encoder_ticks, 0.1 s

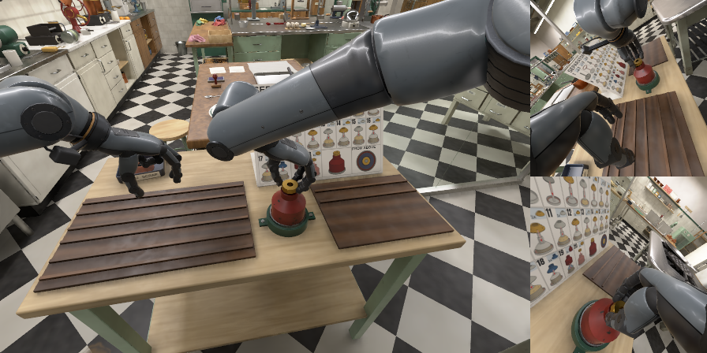R joints 129 27 -116 94 115 -88 149, 556 -25 132, 0 1 -100, 24 -97 -1, 25, tips 23 28 123, 25 65 124, 6 74 126, -14 65 121. L joints 65 109 -54 131 115 -49 -7, 492 252 170, 1 -1 -100, -70 71 -2, 58, tips 17 -9 124, 27 -84 125, 6 -84 125, -13 -40 66. Torso joints 579. Base. Head 3 40. Camera 137 6 494, 77 4 -64, 6 -100 0
3517,2350,728,3116,3358,1047,3746,25,23,28,123,25,65,124,6,74,126,-14,65,121,2789,3285,1431,3536,3359,1491,1971,58,17,-9,124,27,-84,125,6,-84,125,-13,-40,66,579,0,0,2048,2086,2499

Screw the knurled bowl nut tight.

3519,2355,729,3127,3360,1048,3748,28,22,26,123,25,67,124,6,76,125,-14,69,121,2790,3289,1432,3539,3360,1491,1971,58,17,-9,124,27,-84,125,6,-85,125,-13,-40,66,579,0,0,2048,2084,2500
